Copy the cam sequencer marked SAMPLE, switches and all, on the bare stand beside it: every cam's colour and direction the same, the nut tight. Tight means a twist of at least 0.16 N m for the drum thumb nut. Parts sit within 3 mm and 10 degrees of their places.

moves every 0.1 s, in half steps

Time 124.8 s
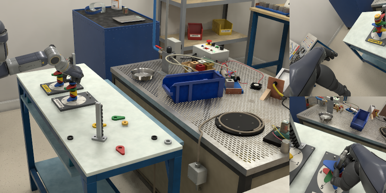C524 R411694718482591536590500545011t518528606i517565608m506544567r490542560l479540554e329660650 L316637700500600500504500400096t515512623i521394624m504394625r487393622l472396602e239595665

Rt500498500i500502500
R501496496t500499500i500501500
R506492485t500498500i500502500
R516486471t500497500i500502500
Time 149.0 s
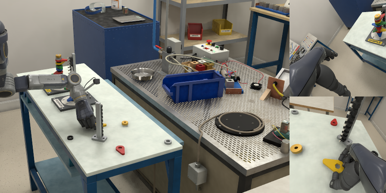C524 R447723654540591506515500401020t517522607i517570608m506544574r491540566l478539559e349670648 L316637700500600500504500400096t515512623i521394624m504394625r487393622l472396602e239595665

R498498499t499502499i500498499m500500498r499500498l501500498
R498488499t500505498i501495497m500500497r500500497
R498476501i501495498m500500497l501501497
R493456509500496500500i501495499m500500497r500500497
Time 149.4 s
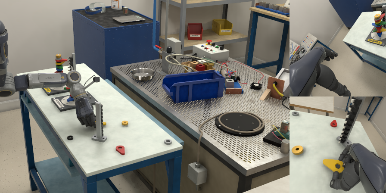C524 R446719654540591506515500401019t517523606i517569607m506544571r490540563l479540557e349669648 L316637700500600500504500400096t515512623i521394624m504394625r487393622l472396602e239595665

R486440519500490500500t500502500i500496500m500500497r500500497l500500498
R478426533500482500500m500500497l500500498e470482512
R474420543500476500500m500500497r500500497l500500498e465478513
R469422552500476500500l500501498e466478509
